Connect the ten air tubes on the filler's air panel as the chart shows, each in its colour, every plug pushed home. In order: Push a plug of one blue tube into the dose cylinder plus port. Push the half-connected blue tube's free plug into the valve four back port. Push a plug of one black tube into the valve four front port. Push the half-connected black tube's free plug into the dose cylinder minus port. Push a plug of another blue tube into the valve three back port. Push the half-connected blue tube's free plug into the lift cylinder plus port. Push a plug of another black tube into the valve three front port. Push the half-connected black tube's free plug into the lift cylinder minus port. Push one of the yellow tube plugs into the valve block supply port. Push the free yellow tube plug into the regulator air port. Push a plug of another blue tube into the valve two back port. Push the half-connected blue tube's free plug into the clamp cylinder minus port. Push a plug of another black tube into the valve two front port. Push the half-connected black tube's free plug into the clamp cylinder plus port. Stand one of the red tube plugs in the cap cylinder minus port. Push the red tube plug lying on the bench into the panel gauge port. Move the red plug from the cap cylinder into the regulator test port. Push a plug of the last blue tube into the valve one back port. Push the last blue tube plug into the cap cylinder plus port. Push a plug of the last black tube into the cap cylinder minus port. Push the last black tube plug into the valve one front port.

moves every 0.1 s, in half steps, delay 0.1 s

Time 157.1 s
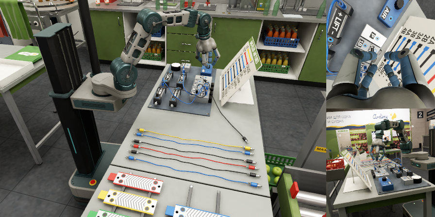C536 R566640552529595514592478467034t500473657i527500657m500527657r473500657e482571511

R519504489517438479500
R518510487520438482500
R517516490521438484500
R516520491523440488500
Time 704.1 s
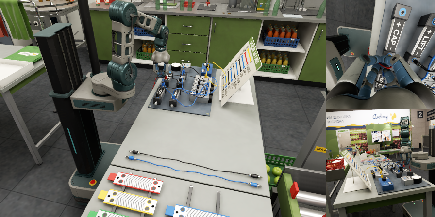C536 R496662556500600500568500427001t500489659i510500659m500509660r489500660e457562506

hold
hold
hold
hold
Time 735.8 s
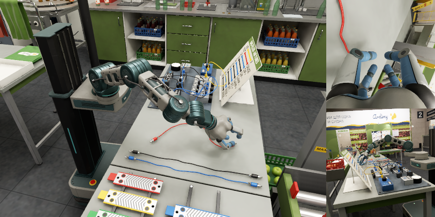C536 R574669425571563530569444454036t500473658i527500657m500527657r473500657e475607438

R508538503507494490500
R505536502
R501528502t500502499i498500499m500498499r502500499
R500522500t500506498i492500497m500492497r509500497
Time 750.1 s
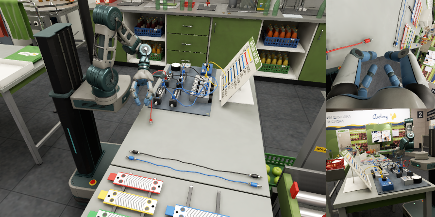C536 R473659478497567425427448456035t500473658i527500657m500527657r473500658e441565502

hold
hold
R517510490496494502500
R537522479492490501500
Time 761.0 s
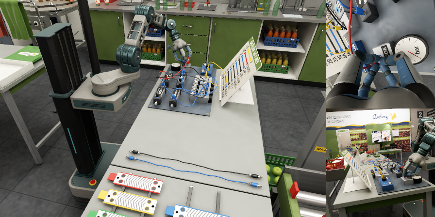C536 R539666614539587469497535593006t500483655i509500651m500509651r485500654e474581588

R505494496520500526500t500502500i503500502m500503502r503500499e528482441
R505492496522500525500t500495503i512500506m500512506r494500503
R504492494520500524500t500494502i512500505m500513505r492500503
R502494495513500514500t500495502i509500504m500510504r491500503
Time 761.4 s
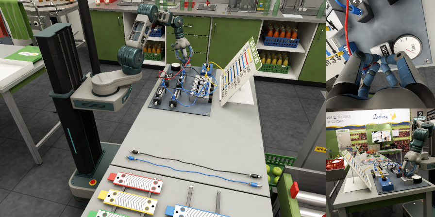C536 R538665614523596481492521597018t500480657i518500656m500517656r482500656e480578578

Rt500496501r492500502
hold
Rt500500501i496500500m500496500r505500500
Rt500501499i495500500
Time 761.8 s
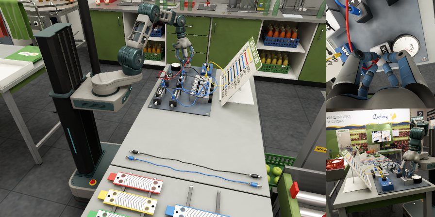C536 R539665613521596483491519598026t500476658i521500657m500521657r476500658e480577576

Rm500495500
Rt500503499i499500500m500499500r502500499
Rt500512495i487500493m500487493r515500492
Rt500520490i475500484m500475484r527500483
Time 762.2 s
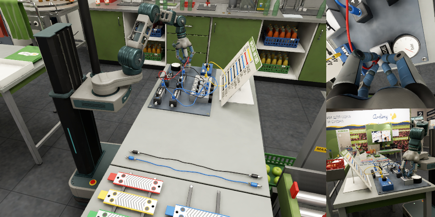C536 R539665613521596483491519598018t500479657i516500656m500516656r481500657e481577576

Rt500524486i469500478m500469478r534500477
R500504500t500523487i476500483m500476483
R500508500
R499512498i478500484m500478484r531500479
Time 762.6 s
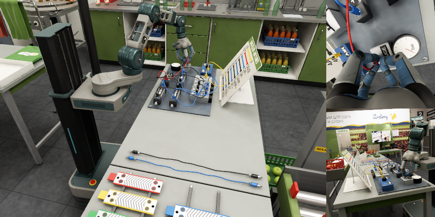C536 R539665613521596484492519598009t500481656i508500653m500509653r483500656e481578576

R499516498
R499518498
R502520499
R501522497
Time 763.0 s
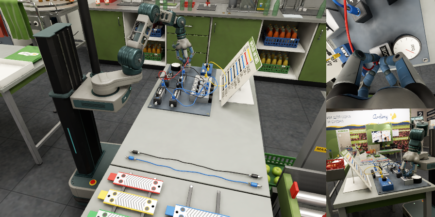C536 R539667613522596483492519598009t500481656i509500653m500509652r483500656e481578576

R501518497
hold
hold
R499510498t500520489i480500486m500480486r529500481
R499504498t500518491i482500488m500482488r527500484
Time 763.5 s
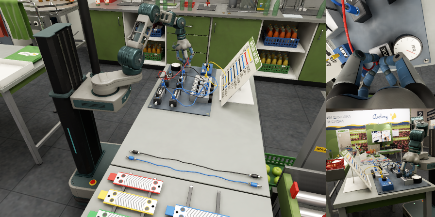C536 R539667613522596484492519598009t500481656i509500653m500509653r483500656e481578576

R499502498t500513494i489500493m500489493r520500489
Rt500503499i503500501m500503501r505500497
Rt500496501i514500504m500513504r495500501
Rt500496501i514500504m500514504r494500501
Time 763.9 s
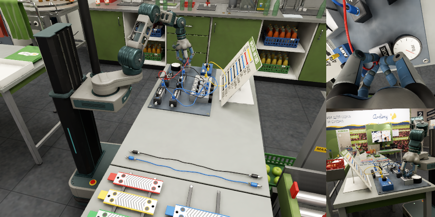C536 R539667613521596483491519598015t500479657i513500654m500513654r481500657e481578576

Rt500496501r494500501
R502500499r495500501
R493486508i504500502m500504502r498500501
R483468516t500501500i504500502r501500500
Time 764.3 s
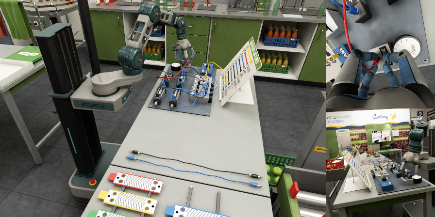C536 R538666614521596483491519598029t500475657i523500657m500523657r475500658e481578576

R472454517491500491500t500501500i502500501m500501501
R463448510485500485500t500497500i504500500m500503500r498500500
R452440500488502488500r497500500
R446434483496506495500t500497500
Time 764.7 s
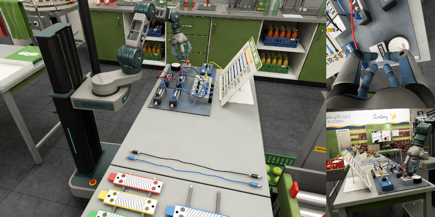C536 R531655616528593478493525597033t500474657i526500658m500526658r474500658e472574579

R449436459506512508500i501500500
R449444444514518516500
R449458431513524514500
R448474427506528508500
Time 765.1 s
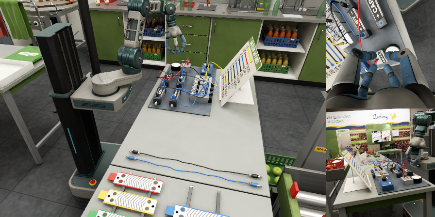C536 R520643605519597482504518598035t500473658i527500658m500527658r473500658e467566564

R453486435500528504500
R464494444499526503500
R475498454499522503500
R483498466499516503500
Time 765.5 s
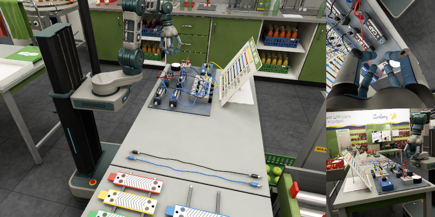C536 R512641593514597480521517596035t500473658i527500658m500527658r473500658e463563553

R490500483498508501500
hold
hold
hold
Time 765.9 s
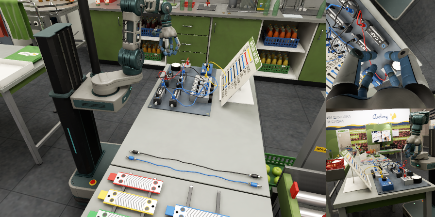C536 R511641590513597479525518595035t500473658i527500658m500527658r473500658e462562551

R500500491500512500500
R500502480497526499500
R499506470495538498500
R501508462492548497500
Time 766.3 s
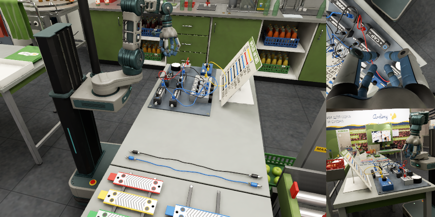C536 R510641587510596475541519589035t500473658i527500658m500527658r473500658e463562552

R502512455490552498500
R506514454488554499500
R507516451487556499500
R508518450485556500500
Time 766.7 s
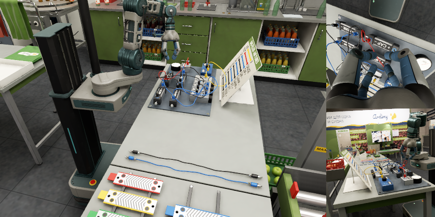C536 R511644577499594465573525564035t500473658i527500658m500527658r473500658e466564555

R509524448486552502500
R514526448486550504500
R514524452487544506500
R513522461487538506500
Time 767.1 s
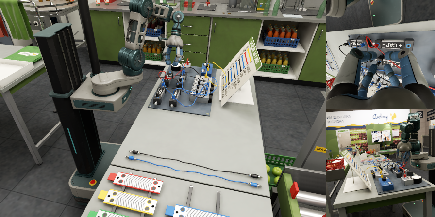C536 R513649566482590459590532531035t500473658i527500658m500527658r473500658e475567558

R510518469491528504500
R509514476493520503500
R503508488496510502500
hold
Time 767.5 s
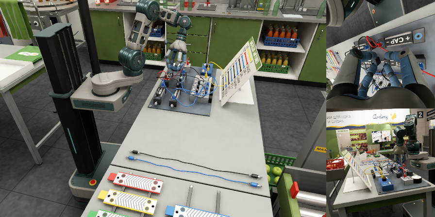C536 R515652561473587458592535514035t500473658i527500658m500527658r473500658e480570560

hold
hold
R488510503500496500500
R472520506500492500500e478484475
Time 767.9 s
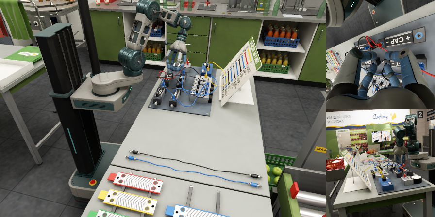C536 R514653561474587458592535515035t500473658i527500658m500527658r473500658e479569559

R461528506500486500500
R462536504502484499500
R469540499502482499500
R477538493503480501500
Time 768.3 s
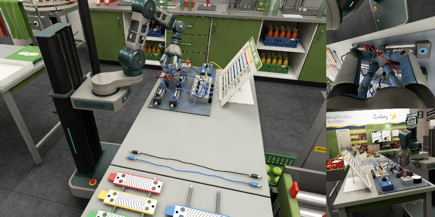C536 R507661561479586454590535525035t500473658i527500658m500527658r473500658e474566556

R485530491503482501500
R492522493500486500500
R498512495
hold
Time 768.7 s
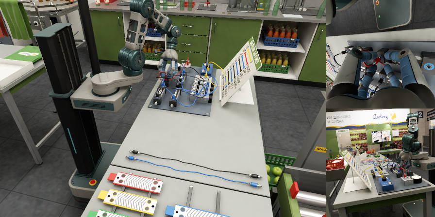C536 R505666560484586452587536534035t500473658i527500657m500527658r473500658e473566556

hold
Rt500506500i495500500m500494500r507500500
Rt500502499i497500499m500497499r504500498
Rt500508496i488500495m500487494r514500494
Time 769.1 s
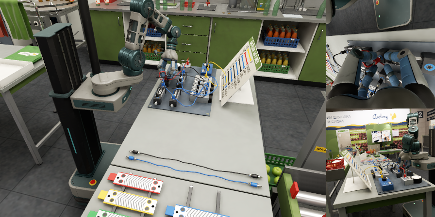C536 R505666560484586453587535534031t500476657i524500657m500526658r476500658e473566556

Rt500515493i477500489m500475488r523500488
Rt500519490i472500484m500470483r528500484
Rt500512495i487500493m500486493r517500491
Ri493500496m500493496r517500491
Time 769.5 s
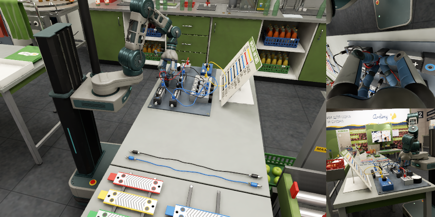C536 R505666559484586452587535534011t500480655i510500651m500510651r482500655e473566556

Rt500513494i491500495m500490495r519500490
Ri490500494m500489494r520500489
Rt500514493i489500493r521500488
Rt500516492i486500491m500486491r523500486
Rr524500486
R501494502
R501486502
R500478500
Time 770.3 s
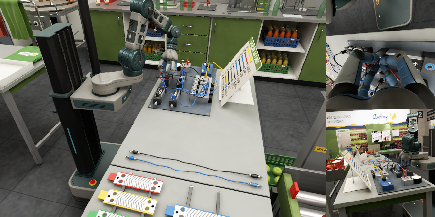C536 R505665560484586453587535534011t500480655i509500651m500509651r483500655e473565555

R498472501502498499500
R502466505502492499500
R506460508504484500500
R514454516508470499500
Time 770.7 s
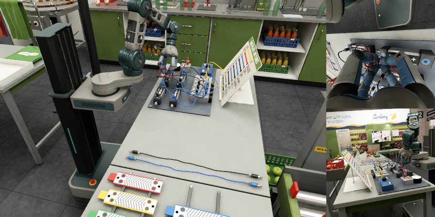C536 R505658561487588454585534541011t500480655i509500651m500509651r484500655e469564552

R521450521512458497500
R525450526514452498500
R531454530515452500500
R535460530516450502500
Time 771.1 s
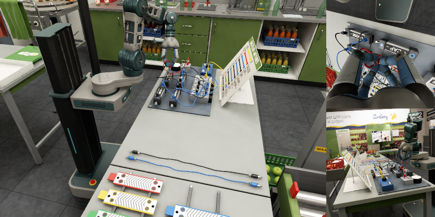C536 R511647567502593462566527570011t500480655i509500651m500509651r484500655e465562547

R538464531514450502500
R543468533512450501500
R549472537510450502500
R553478540506448504500
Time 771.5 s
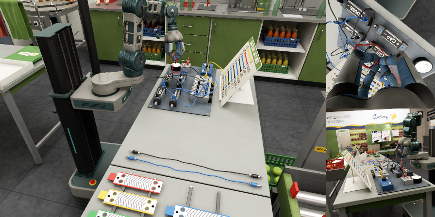C536 R521640574512596474535520591011t500480655i509500651m500509651r484500655e466562546

R556484541503448503500
R559490544502448499500
R563494548501448497500
R567498551498448495500
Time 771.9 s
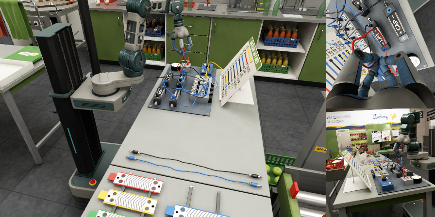C536 R533637584519596481498519598011t500480655i509500651m500509651r484500655e471565552

R570504554497448493500
R572510558496448491500
R572514558496450486500
R573518559495452485500
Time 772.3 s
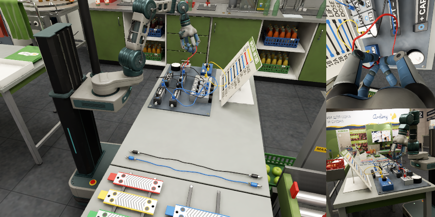C536 R549639597531594488463524590011t500480655i509500651m500509651r484500655e477569560

R571522560497452484500
R572526562499452483500
R570526558502456484500
R563528553502460486500
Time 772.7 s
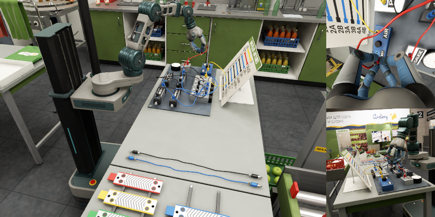C536 R564644610543590499437531572011t500480656i509500651m500509651r484500655e484575566

R554528548502462486500
R541524537502470490500
R527518525504478494500
R513512514
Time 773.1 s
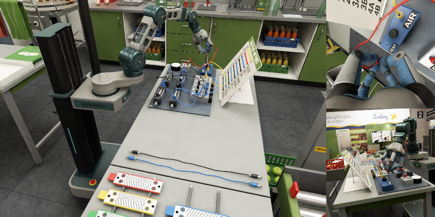C536 R574650619548587510425535556011t500479656i509500651m500509651r484500655e489579567

R503504503501496497500
hold
R500498500502500499500
hold
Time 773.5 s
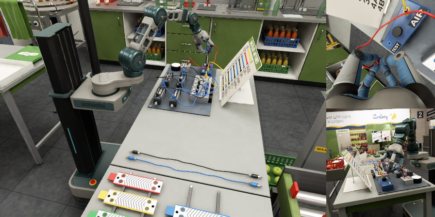C536 R574650619549587511424536555011t500479656i509500651m500509651r484500655e489579567

R499500498
hold
R500502496i487500492m500487492r522500487
R504512480t500515493i489500493m500489493r520500488
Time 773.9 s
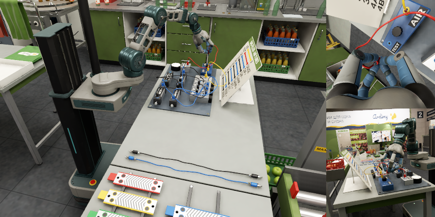C536 R574650619549587511425535555011t500479656i509500651m500509651r484500655e489579566

R506526464t500514493i490500494m500490494r519500489
R507540462t500513494i491500495m500491495r518500490
R505548472r517500491
R501544487i492500495m500492495
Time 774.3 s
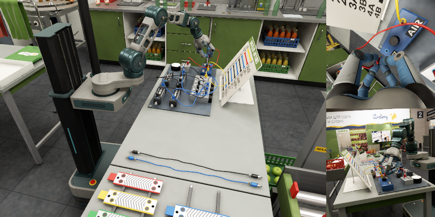C536 R576658612549587511425535555012t500479656i510500651m500510651r484500655e491579562

R500534496t500513494r516500491
R500520500
R500512500
R500508500i492500496m500492496r515500492
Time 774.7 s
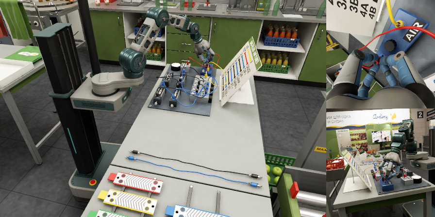C536 R576663612549587511424535555012t500479656i510500651m500510651r484500655e492580563

R500506500
R500504500
hold
hold
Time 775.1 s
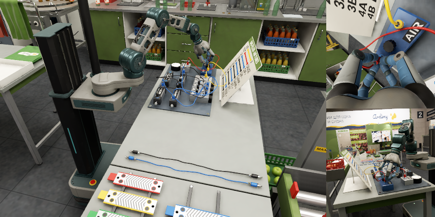C536 R576664612549587511425535555012t500479656i510500652m500510652r484500655e493580563

R500502500
R500504500
hold
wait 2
R500506500
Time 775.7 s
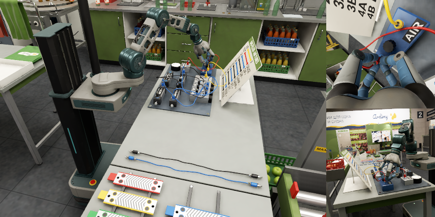C536 R576665612549586511425535555012t500479656i510500652m500510652r484500655e493580563

hold
R500506500
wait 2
R500508500t500515493i489500493m500489493r518499490
R500510500t500520489i482500487m500482487r526499484
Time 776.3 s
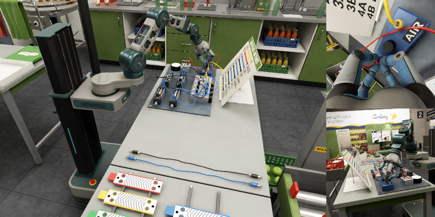C536 R576665612549586511425536555012t500479656i510500652m500510652r484500655e493581563

R499510498t500521488i481500486m500481486r527499482
R500508500499500503500r526499483
R500506500496500511500r525499483
R503504501496500520500t500519490i485500490m500485490r522499486
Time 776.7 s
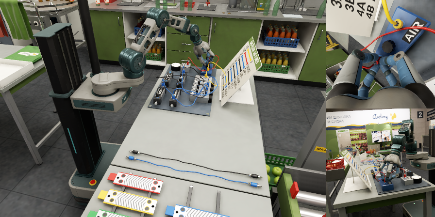C536 R576666612547588510424534555011t500479656i509500651m500509651r485500654e494581564

R502502499495500524500t500515493i490500494m500490494r517499491
R500498496495500524500t500512494i494500496m500494496r512499493
R498498496495500524500t500511495i497500498m500497498r509499495
R500498496495500522500t500509496i499500499m500499499r507499496
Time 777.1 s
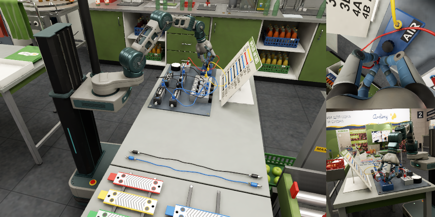C536 R576665611532595507419523554013t500478656i510500652m500510652r484500655e498586566

R500498496496500515500t500508497i499500500m500499500r506499497
R499500498i500500501m500500501r506499497
Rt500507497r506499497
Rt500510496i496500498m500496498r510499496
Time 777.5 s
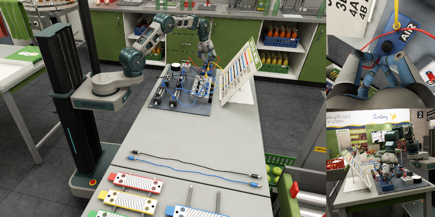C536 R576665611526597506418519554014t500478656i512500653m500512653r483500655e501589567

Rt500517492i486500491m500486491r520499489
Rt500522488i479500485m500479485r528499483
R499506498r527499482
R500512500t500521488r527499483
R500516500r526499483
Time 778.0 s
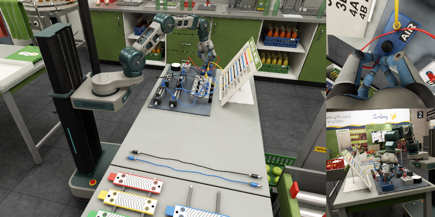C536 R576665611526596506418519554010t500480656i509500651m500509651r484500655e501589567

R499520498r526499483
R499522498
R499524498
R501528497r525499484
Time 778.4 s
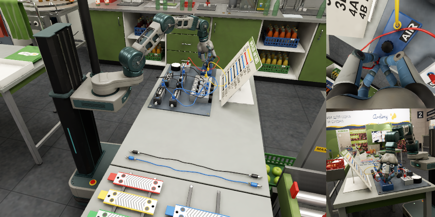C536 R576666611527596506418519554010t500480656i509500651m500509651r485500654e501589567

R501524497r525499484
R501522497t500520489r526500482
hold
hold
